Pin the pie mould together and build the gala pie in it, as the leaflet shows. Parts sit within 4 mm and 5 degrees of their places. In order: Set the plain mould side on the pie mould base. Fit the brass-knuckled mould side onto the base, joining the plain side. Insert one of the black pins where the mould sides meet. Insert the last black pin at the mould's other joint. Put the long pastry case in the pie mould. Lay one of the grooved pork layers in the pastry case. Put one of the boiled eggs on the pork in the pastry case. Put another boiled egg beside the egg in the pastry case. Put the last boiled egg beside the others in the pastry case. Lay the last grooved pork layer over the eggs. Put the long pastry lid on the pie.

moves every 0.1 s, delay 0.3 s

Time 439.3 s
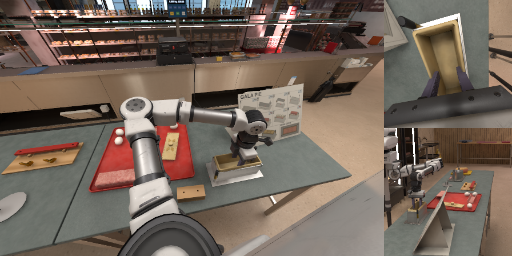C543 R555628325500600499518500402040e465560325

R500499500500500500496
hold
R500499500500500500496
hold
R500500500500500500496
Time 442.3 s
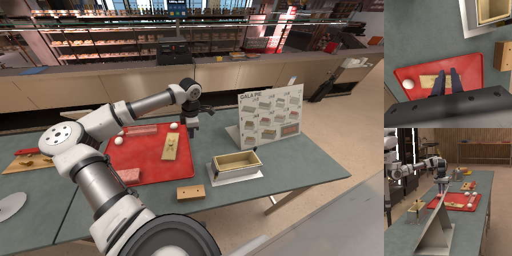C543 R502612352501600499517499401014e429563299

R445514527
R445514527
R445515528501500501503
R445515528
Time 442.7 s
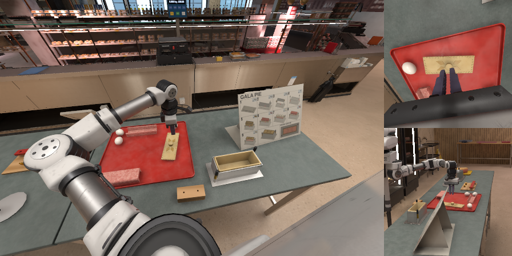C543 R479618364500600499516499401010e423568292

R446515527501501500500
R446514527
R450513525500501501496
R456512523
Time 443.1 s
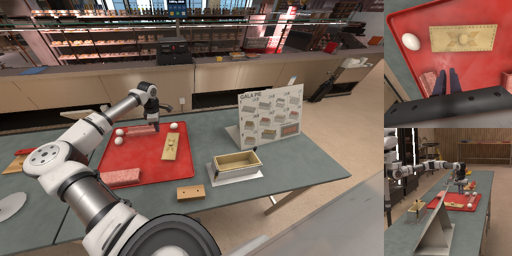C543 R456624375500600500516500401010e422571291

R467509518
R476506513501500500500
R488502507
hold
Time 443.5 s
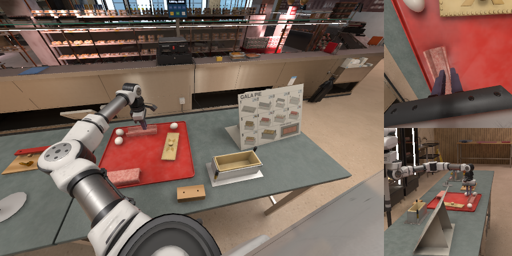C543 R436630385500600499515499401013e425574295

R501500501
hold
R500500501500500500503
R501500500500500500503
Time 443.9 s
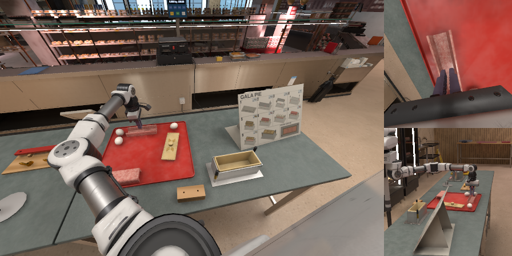C543 R429632388501600500515500401008e426575298

R501500500500500500503
R500500500500500500503
R500500500500500500503
R500500500500500500497
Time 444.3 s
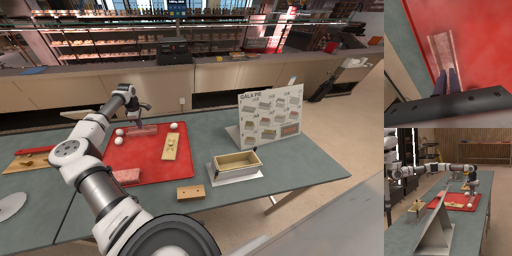C543 R429632389500600500515500401008e427575298

hold
R500503500
R500508500
R500513500500500501500
R500515501
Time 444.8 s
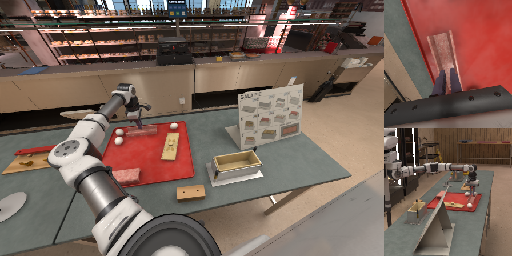C543 R429632389500600500515500401011e427575298

R501515501
R500513500
R500509500501500500510
R500505500
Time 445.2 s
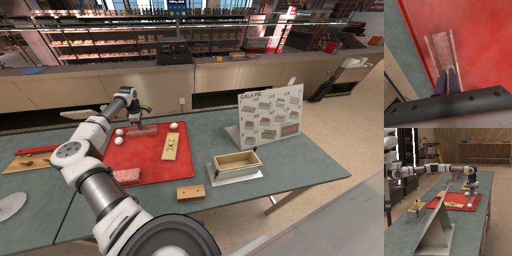C543 R429636389499600500515500401006e427577298

hold
hold
hold
hold
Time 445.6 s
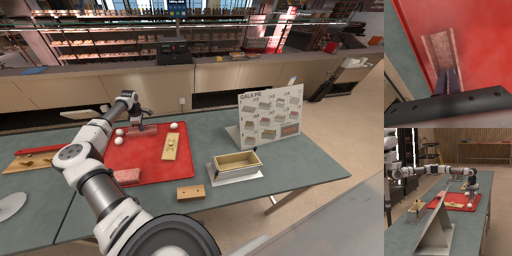C543 R430640389500600501515501401006e426579298

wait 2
R503489498
R510480495
R523474489
R536476482499499500500
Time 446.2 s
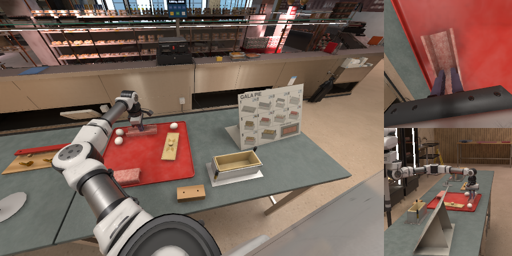C543 R430640389500600501515501401014e426579297

R547481477e492494487
R553487474
R556490472
R557491472
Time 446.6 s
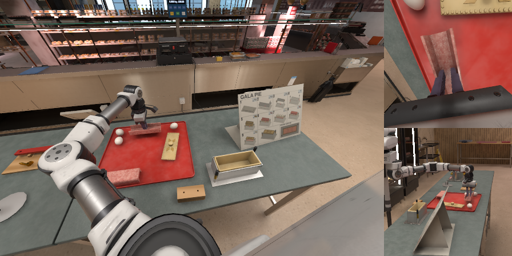C543 R440631383499600500515500401014e424575294

R557491472
R558492472500499499500
R558492472
R558492472
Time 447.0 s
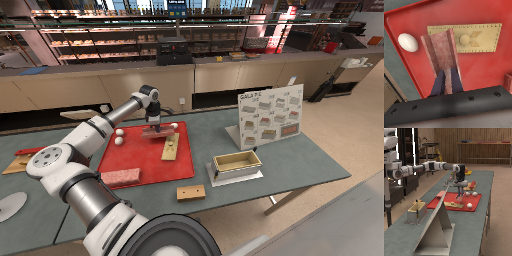C543 R463627372499600500516501401014e422573291

R557491472499500499500
R557492472
R557492472499499500500
R557492472
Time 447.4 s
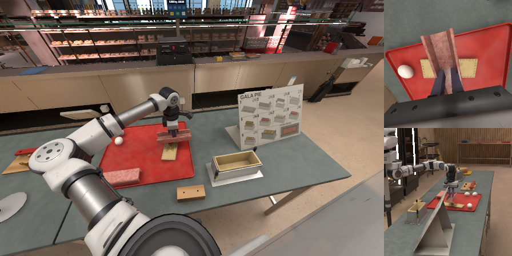C543 R486624360499600501517501401014e423571293

R557491472
R557491472e526494527
R557491473
R557492473500499499500
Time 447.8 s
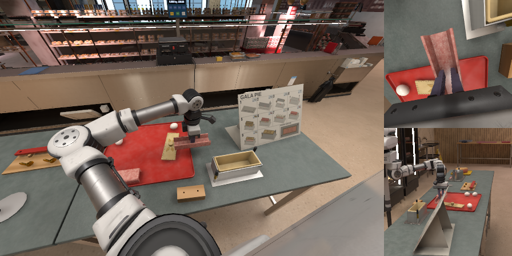C543 R509621349499600500518500402014e430567301

R556492472
R555492472
R552493474499500499500
R546496477
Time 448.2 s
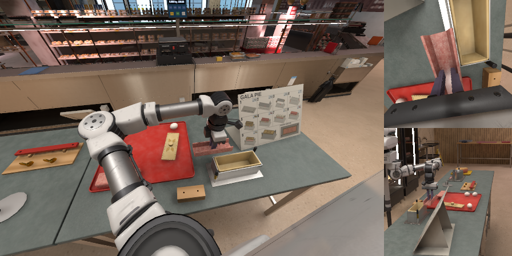C543 R532617337499600500519500402014e442564313

R533502483
R520508490500500500500
R509507496
hold
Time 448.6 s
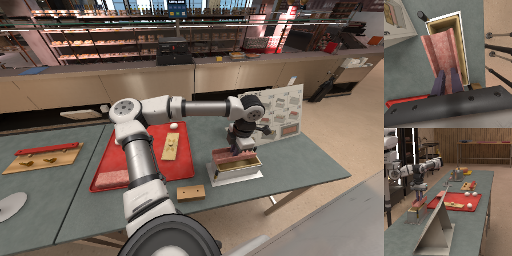C543 R552615327500600500519500402014e459560323

hold
hold
R500502500
R500504501501500500500
R500506501
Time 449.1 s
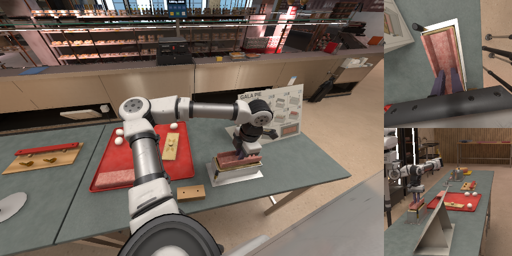C543 R555618325500600500519500402014e465560325

R500508500
R500512500
R500515500
R500519500
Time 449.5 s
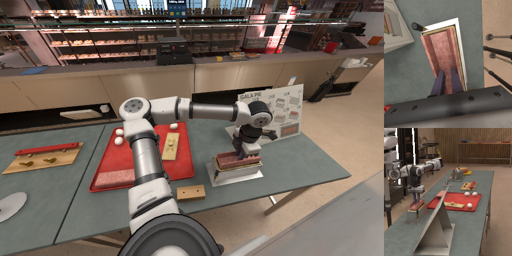C543 R555619325500600500519501402014e465560325

R500522500
R500524500
R500523500
R500519500
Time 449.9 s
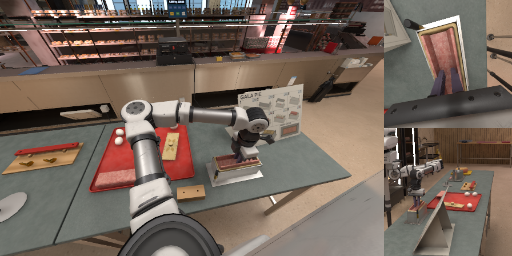C543 R555625325500600500519500402014e465563326

R500514500
R500509500
R500506500
R500503501
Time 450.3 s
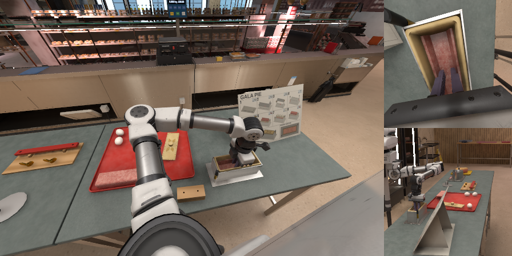C543 R556635325500600500519500402014e465568327

hold
R500500500500500500496
hold
hold
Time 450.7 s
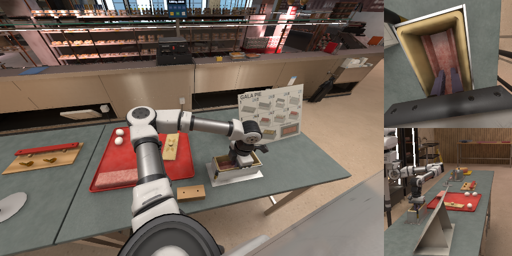C543 R556638325500600500519500402014e465569327

hold
hold
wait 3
R500485500500500500503e499496499
R500468500e500489498
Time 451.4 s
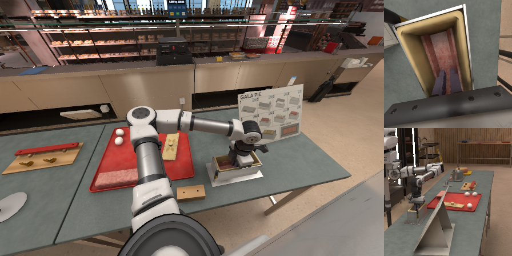C543 R556638325500600500519500402010e465569327

R500453500
R499446500500500500540
R494442505500499500538
R486446512500498500500
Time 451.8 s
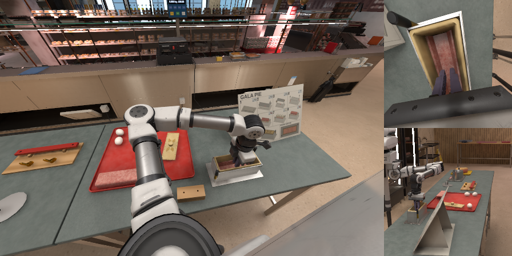C543 R556630325500600501519501402013e465567326

R473465525500495500500
R461486536500493500500
R454503543499493501500
R453511544500493501500
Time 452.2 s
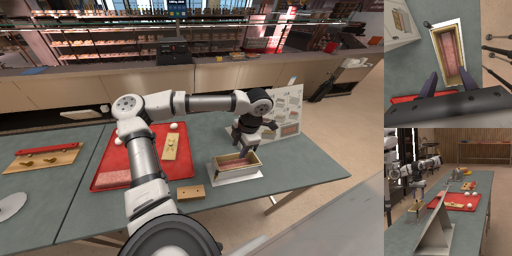C543 R552607329500600501521501402051e462556323

R455516543500492500500
R455517542500492500500
R455517542500493500500
R455517542501493500500
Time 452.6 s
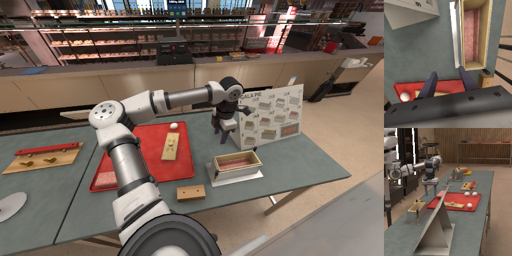C543 R534608346500600500531500405051e450558317

R455517542501492501500e488514493
R455517542501492501500
R455517542500493500500
R455517542500493500500
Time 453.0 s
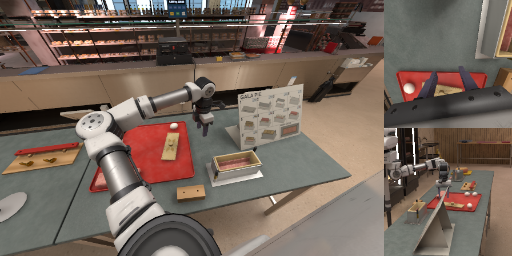C543 R516615363500600500541500409051e442563312

R455517542500493500500
R456516541501493501500
R459515539501493501500
R464514535501494500500
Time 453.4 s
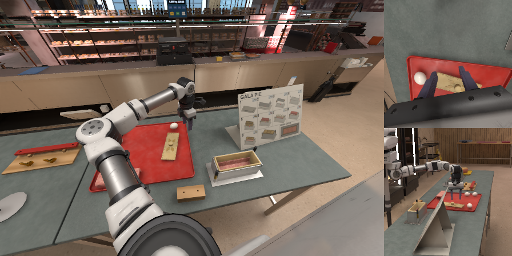C543 R497622381500600499550499413051e439568311

R473511527501495500500
R481507519
R491503510501498501500
hold
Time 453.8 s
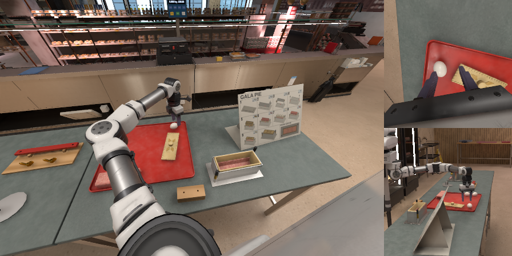C543 R481629396500600500558500418051e442572313

R500500500500500500500
hold
hold
hold
